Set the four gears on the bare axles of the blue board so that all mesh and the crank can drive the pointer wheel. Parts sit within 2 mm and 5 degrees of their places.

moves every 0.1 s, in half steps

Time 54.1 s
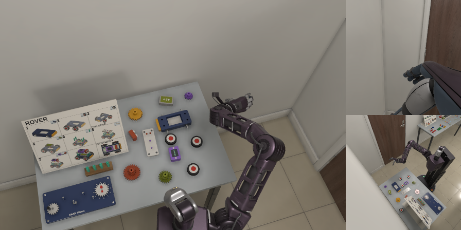C560 R581829463512571570596474510081t513490603i518589604m503590605r489590602l476588586e591780380

R496498498
hold
Ri501500500r500491501l500498501
Rm501500500r500464495l502480506
Ri502500500m502500500r502447472l505455497
Rr502458456l506449473
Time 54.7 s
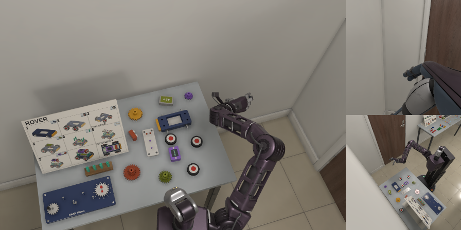C560 R581829463512571570596474510081t513490603i519589604m504590605r490551595l479564591e591780380

Rr502482464l503469461
Rl501491472
Rl500501487
Rr500500496l501501495
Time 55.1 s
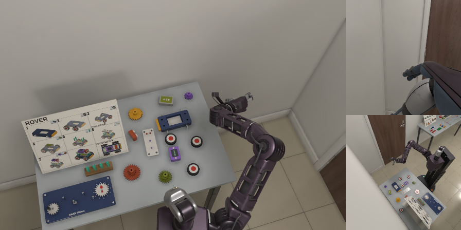C560 R581829463512571570596474510081t513489603i520589604m505590605r491533559l482532553e591780380

E490496
Rr500500498 E465488
E432476
E401465
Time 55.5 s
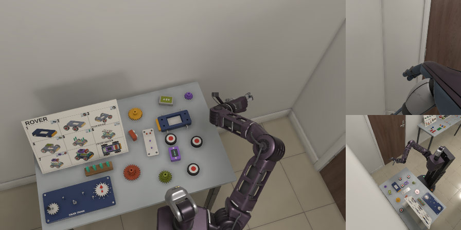C560 R581829463512571570596474510081t513489603i520589604m505590605r492533556l482533550e591780380

E384459
E386460
E406467
E439478
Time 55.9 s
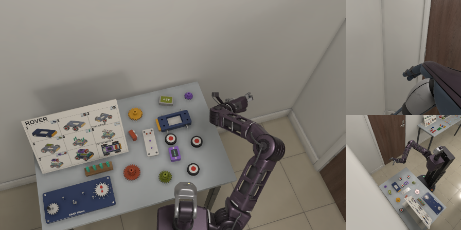C560 R581829463512571570596474510081t513489603i520589604m505590605r492533556l482533550e591780380

hold
hold
hold
hold
